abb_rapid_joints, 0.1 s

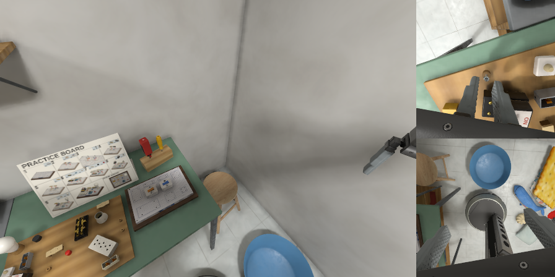R joints 166 61 -135 140 -84 40 -162, 310 -400 545, 0 0 -100, -64 -77 0, 110. L joints 40 82 -126 68 -5 16 5, 130 745 53, 0 0 -100, 100 3 0, 21. Torso joints 933. Base. Head 1 43. Camera 133 2 834, 73 1 -69, 1 -100 0
T_ROB_R: MoveAbsJ [166.5,60.6,-134.9,139.9,-83.6,40.1,-162.5], vmax, fine, tool0;
T_ROB_R: g_MoveTo 110.0;
T_ROB_L: MoveAbsJ [40.0,82.5,-125.7,68.2,-4.7,16.1,4.8], vmax, fine, tool0;
T_ROB_L: g_MoveTo 20.9;
Set_torso [933.3];
Set_base [0.0,0.0,0.0];
Set_head [0.9,43.3];

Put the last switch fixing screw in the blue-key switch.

T_ROB_L: MoveAbsJ [37.7,80.4,-125.7,66.1,-2.4,16.4,6.7], vmax, fine, tool0;
